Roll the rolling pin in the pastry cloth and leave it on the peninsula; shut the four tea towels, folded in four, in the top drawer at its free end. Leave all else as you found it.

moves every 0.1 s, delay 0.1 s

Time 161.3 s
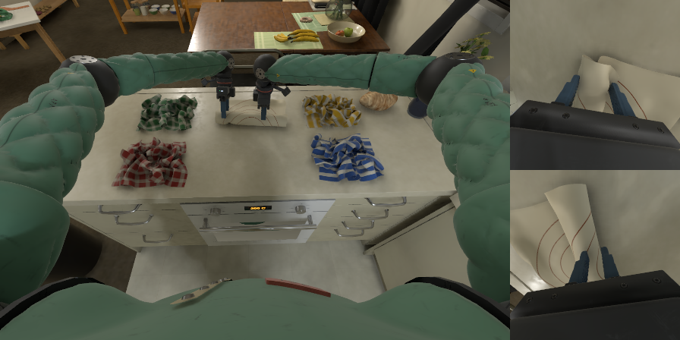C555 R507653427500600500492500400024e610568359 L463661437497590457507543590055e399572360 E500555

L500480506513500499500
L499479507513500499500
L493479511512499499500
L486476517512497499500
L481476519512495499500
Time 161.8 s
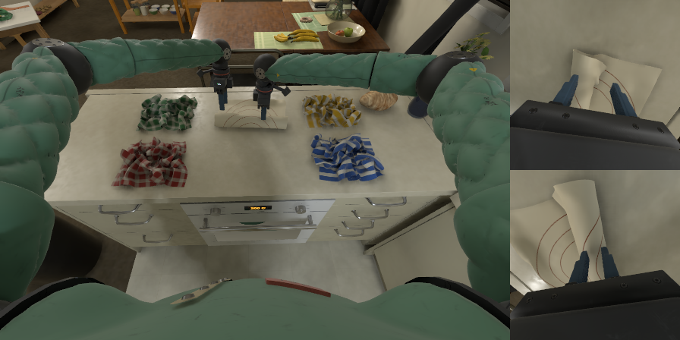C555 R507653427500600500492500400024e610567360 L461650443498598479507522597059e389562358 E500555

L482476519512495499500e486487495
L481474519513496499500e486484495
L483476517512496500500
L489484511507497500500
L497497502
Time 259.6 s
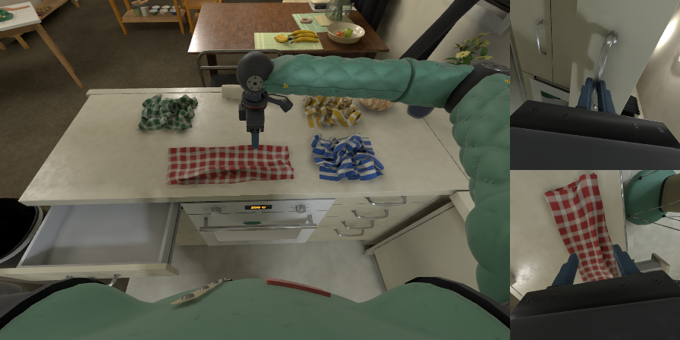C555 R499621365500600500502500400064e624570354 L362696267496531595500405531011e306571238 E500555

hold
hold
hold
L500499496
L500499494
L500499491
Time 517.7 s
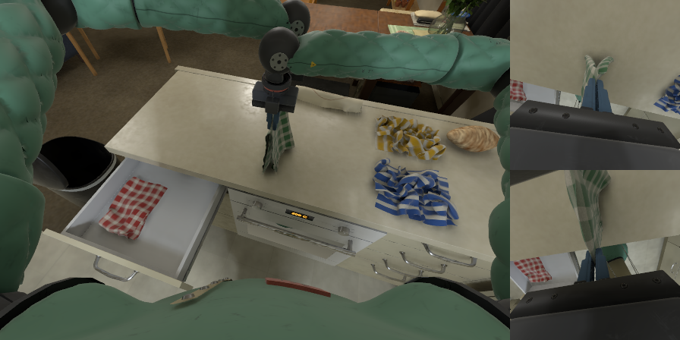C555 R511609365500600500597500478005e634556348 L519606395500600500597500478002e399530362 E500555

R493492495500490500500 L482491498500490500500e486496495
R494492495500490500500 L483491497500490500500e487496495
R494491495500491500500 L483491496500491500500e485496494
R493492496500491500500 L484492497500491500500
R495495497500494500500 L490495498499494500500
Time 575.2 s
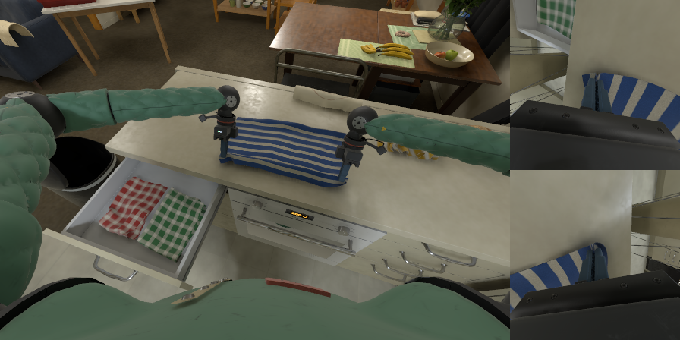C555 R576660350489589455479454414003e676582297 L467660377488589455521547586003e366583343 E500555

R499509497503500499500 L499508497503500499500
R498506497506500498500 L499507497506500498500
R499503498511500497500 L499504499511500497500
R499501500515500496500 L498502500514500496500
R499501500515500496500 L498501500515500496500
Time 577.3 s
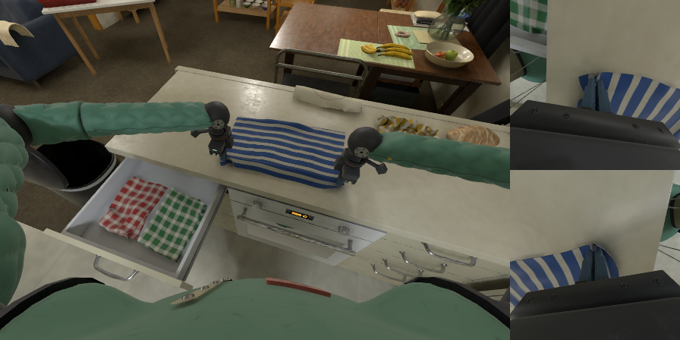C555 R576664351500600500476500403003e681581288 L467664378499600500524500597003e352582333 E500555

hold
L499501499
R500501499 L499502499
R500502499 L499503499
R499503499500500500510 L499503499500500500510
R499501498500500500505 L499501498500500500505
R499499497500500500507 L498499497500500500507
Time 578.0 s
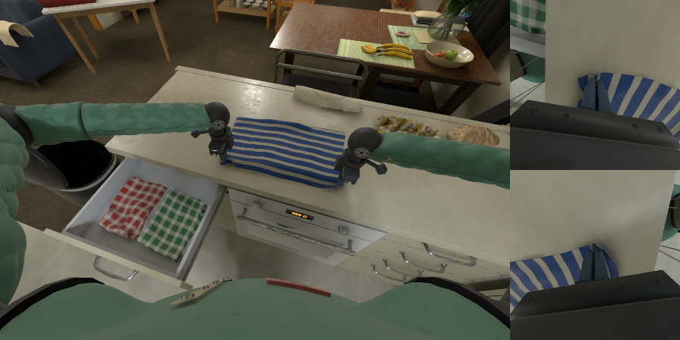C555 R576665351500600500476500403013e681581288 L467664378499600500524500597013e353583333 E500555

R498498496 L498499496
R498500496 L498502496
R499502497
R499502498
hold
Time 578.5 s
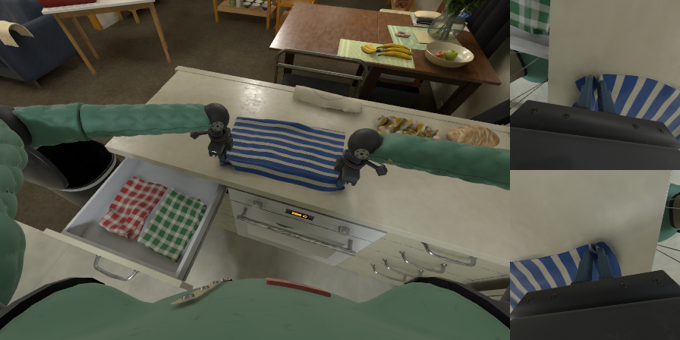C555 R576664350500600500476500403012e681581288 L466664377499600500524500597012e352583332 E500555

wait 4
R499501499 L499502499
R499502499 L499503499
R499503499 L499503499
R499503499500500499508 L499503498500500499508
R499503497 L499503497
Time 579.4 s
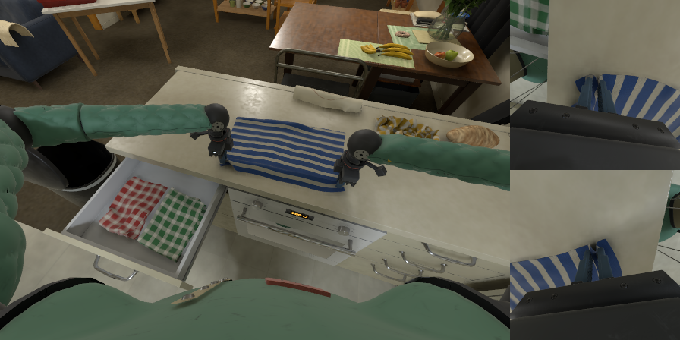C555 R576665350500600500476500403012e681581288 L466665377499600500524500597012e352583332 E500555

R499503495500500500513 L498502495500500500515
R499503494 L498502495
R498503494500500500507 L498503495500500500508
R498502494 L499503494
R498503494500500500508 L498503494500500500507
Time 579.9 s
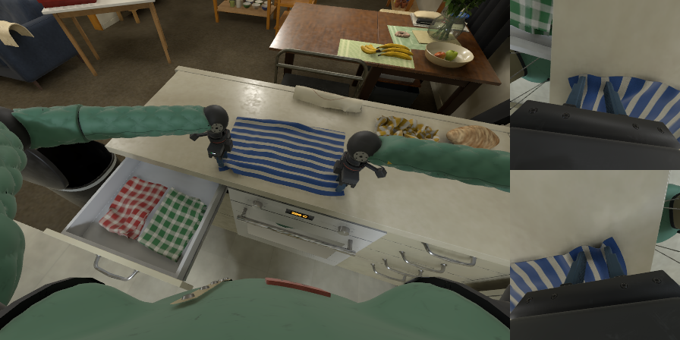C555 R575665348500600500476500403034e681581288 L466665375500600500524500597035e351583332 E500555

R498503494 L498503494
R498502493500500500508 L498503494500500500509
R498502494 L498503494
R498503495 L498502494
R498503496
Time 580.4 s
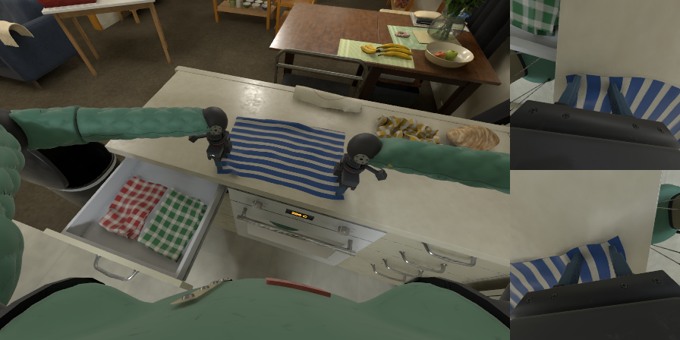C555 R575665346500600500476500403050e681581287 L466665373500600500524500597050e350584331 E500555

hold
hold
R500497498 L499497499
R500490499 L499490499
R499486500 L500486500
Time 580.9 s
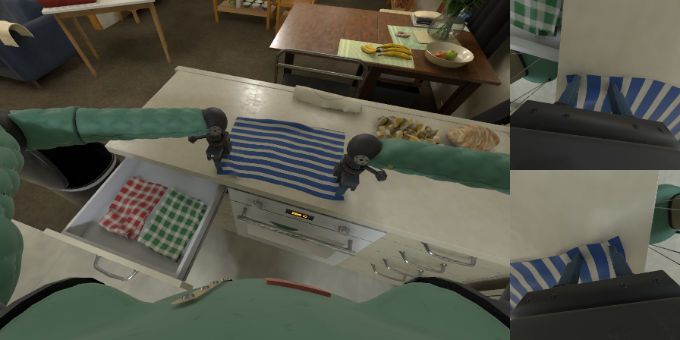C555 R575665345500600500476500403050e682581287 L465665373500600500524500597050e350583330 E500555

R499485502 L500485502
R503486513500501500500 L502486514
R506486526 L505487527500499500500
R507487534500502500500 L507489534
R507488535500502500500 L507489535500498500500e516491516
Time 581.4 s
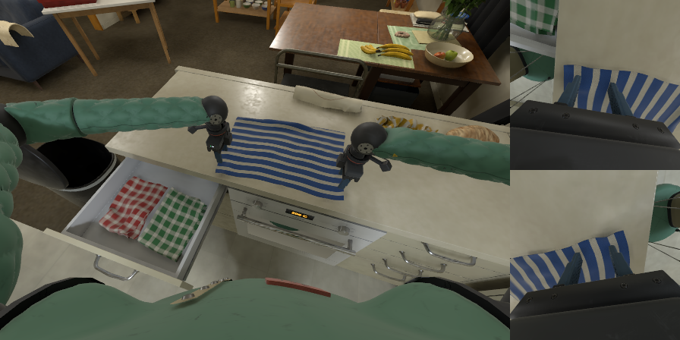C555 R576657352500600500475500403050e682579288 L466657379500600500523500597050e352580333 E500555

R508487534500502500500 L506488534500498500500e516492515
R508487532500502500503 L506487532500498500500e516494514
R507486533 L506487533e517495514
R506488531500501499500 L505488531501499499500e516495513
R504492520 L503493520500499499500
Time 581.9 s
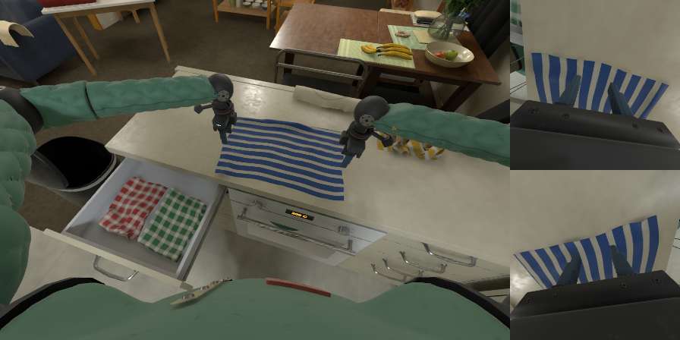C555 R580651369500600500472499404053e679578294 L470651397500600499520501598050e359577340 E500555

L500499506500499500500
R499499499501500500500
hold
hold
hold
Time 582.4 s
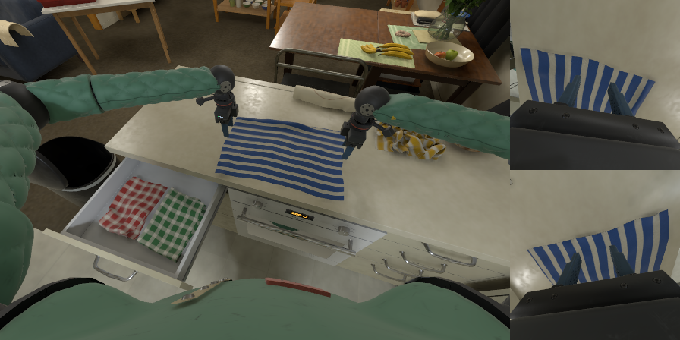C555 R581648375500600500471500404053e678577296 L471648402500600499519501598050e361575342 E500555

hold
hold
R498511500 L499511500501501500500
R498521502500499500500 L499521502501502500500
R497527504500498500500e494509508 L499527503500503500500
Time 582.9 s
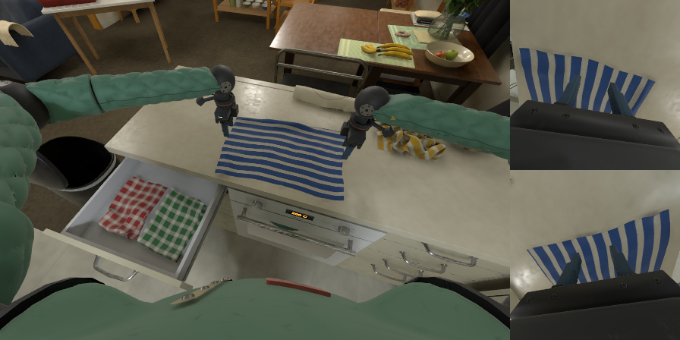C555 R581650375500600500471500404053e678578296 L471650402500600500519500598050e362576342 E500555

R497525504500498500500 L499524503
R498520501 L499519501501501500500
R499514499 L499514499
R499510498 L499511499
R499510499 L499510499
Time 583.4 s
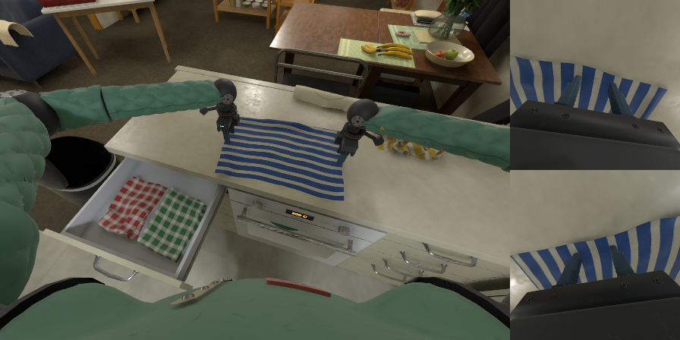C555 R580661376500600499474499404053e676582298 L471661403500600500522500597050e364581341 E500555

R499507499 L499507499
hold
hold
hold
R499501499
R499502499 L499502499
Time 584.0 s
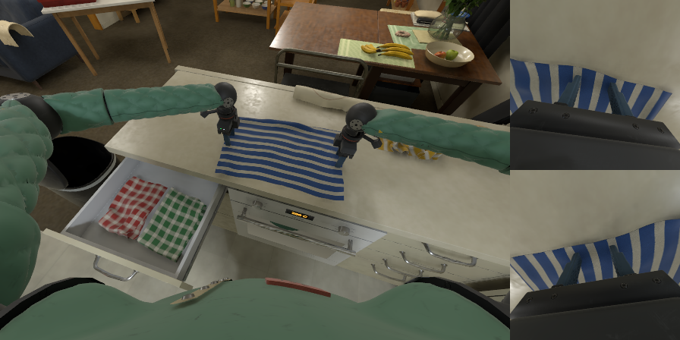C555 R580664376500600500474500404053e675583298 L471664403500600500522500597050e364583341 E500555

R499503499 L499503499
L499503499
R499502499 L500503499
R499503499 L500503499
R499503499 L499503499
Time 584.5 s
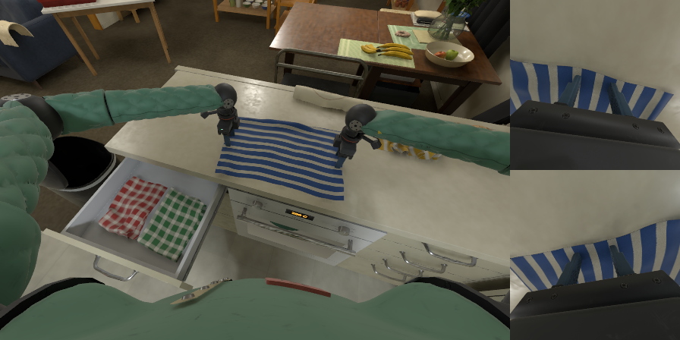C555 R580665376500600500474500404053e675583298 L471665404500600501522500597051e364583341 E500555

R499503499500500500497 L499504499
R499503499500500500490 L499503499500500500494
R499503499500499500490
R499502499
R499502499500500500500
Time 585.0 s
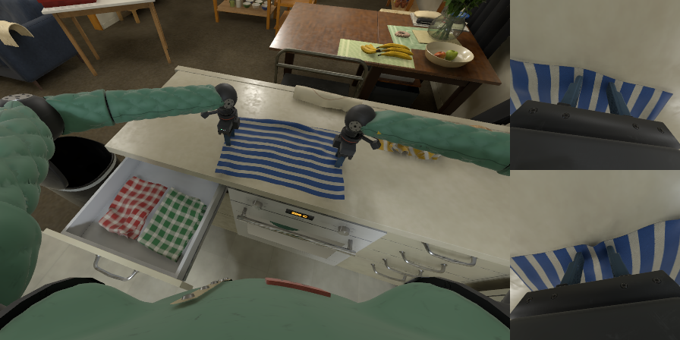C555 R580665377500600500474500403043e675583299 L471665404500600500522500597045e365584342 E500555

hold
hold
R499503499500500500494 L499503499500500499492
R499502499
hold
hold
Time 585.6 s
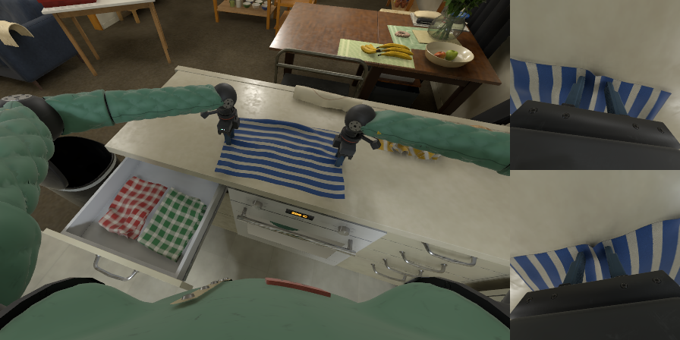C555 R580665377500600500474500403037e675583299 L471665404500600500522500597037e364584342 E500555

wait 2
R499503499500500500492 L499502499500500500492
hold
R499502498 L499503498
L499503498
R499502499500500500492 L499503498500500500493
